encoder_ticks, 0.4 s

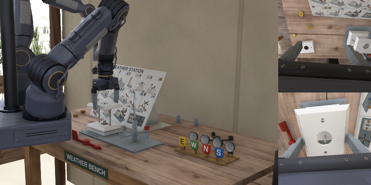R joints -18 53 25 103 -48 52 -30, 383 44 133, 0 0 -100, 97 26 0, 107. L joints -14 8 -19 101 -19 71 13, 400 300 319, 0 0 -100, 20 -98 0, 110. Torso joints 577. Base. Camera -310 -1598 533, 45 87 -19, 89 -46 0
1845,2646,2335,3224,1497,2636,1706,107,1891,2134,1836,3202,1835,2851,2198,110,577,0,0,2048

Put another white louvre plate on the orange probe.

1842,2664,2322,3227,1482,2615,1716,97,1892,2135,1836,3201,1835,2851,2198,110,577,0,0,2048
